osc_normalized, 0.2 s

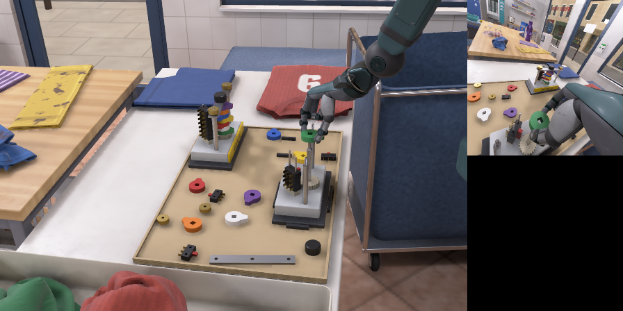R 281 -370 186, 37 0 -93, 1 -100 0, 23, tips 15 19 124, 15 69 126, 6 44 66. Base. Camera 932 547 805, -38 -77 -52, -88 48 -5

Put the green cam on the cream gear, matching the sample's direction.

[0.002, -0.001, -0.069, -0.001, -0.023, -0.024, 0.84, 0.000, 0.000, 0.000, 0.000, 0.000, 0.000, 0.000, 0.000, 0.000, 0.000, 0.000, 0.000]
